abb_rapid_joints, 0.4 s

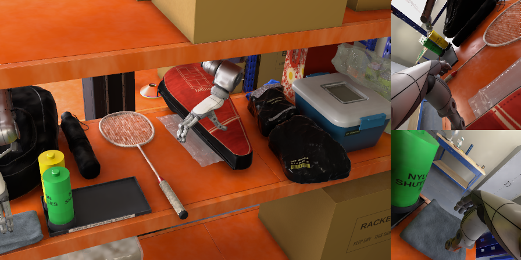R joints 57 82 -69 53 108 -38 -9, 662 -788 72, 8 -1 -100, 97 -21 9, 79, tips 11 3 134, 25 99 136, 7 98 135, -11 99 131. L joints 80 24 -59 76 93 -64 -42, 709 -108 115, 21 -4 -98, 18 98 0, 104, tips 6 34 118, 25 -136 118, 6 -136 118, -11 -137 115. Torso joints 691. Base. Camera 1753 -1045 1064, -63 55 -55, 63 78 5
T_ROB_R: MoveAbsJ [57.2,82.3,-68.6,52.6,108.1,-38.1,-9.4], vmax, fine, tool0;
T_ROB_R: g_MoveTo 79.0;
T_ROB_R: Set_thumb [10.9,3.2,133.7];
T_ROB_R: Set_index [24.7,98.6,135.6];
T_ROB_R: Set_middle [6.7,98.3,135.3];
T_ROB_R: Set_ring [-11.4,99.3,131.1];
T_ROB_L: MoveAbsJ [80.1,23.5,-58.9,75.7,93.0,-63.8,-41.7], vmax, fine, tool0;
T_ROB_L: g_MoveTo 103.7;
T_ROB_L: Set_thumb [6.2,34.4,117.9];
T_ROB_L: Set_index [24.6,-136.0,118.4];
T_ROB_L: Set_middle [6.3,-136.5,118.5];
T_ROB_L: Set_ring [-11.1,-136.8,114.7];
Set_torso [690.5];
Set_base [0.0,0.0,0.0];

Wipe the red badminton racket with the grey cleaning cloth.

T_ROB_R: MoveAbsJ [55.1,78.0,-67.5,47.7,108.4,-39.9,-12.1], vmax, fine, tool0;
T_ROB_R: g_MoveTo 78.7;
T_ROB_R: Set_thumb [11.2,2.9,134.2];
T_ROB_R: Set_middle [6.7,98.4,135.3];
T_ROB_R: Set_ring [-11.4,99.1,131.2];
T_ROB_L: MoveAbsJ [80.1,23.5,-58.9,75.8,92.9,-63.8,-41.6], vmax, fine, tool0;
T_ROB_L: Set_thumb [5.8,34.7,117.6];
T_ROB_L: Set_index [24.5,-135.6,118.1];
T_ROB_L: Set_ring [-11.0,-137.0,114.7];
